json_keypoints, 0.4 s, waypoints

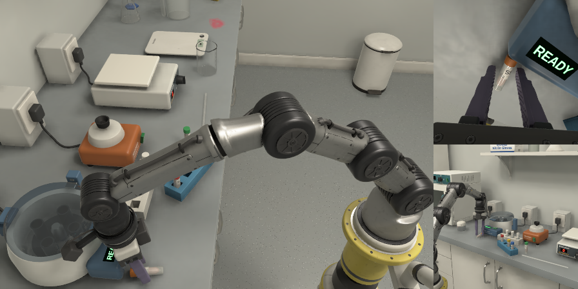R 513 175 21, -12 -6 -99, 46 -89 0, 30. Camera 336 517 693, 7 -72 -69, -100 -9 0
{"arm": {"points": [526.9, 181.7, 140.2, 501.0, 197.2, 21.4, 524.3, 152.6, 21.2]}}

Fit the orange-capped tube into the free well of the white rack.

{"arm": {"points": [525.5, 181.5, 134.5, 499.7, 197.1, 15.6, 523.0, 152.4, 15.4]}}
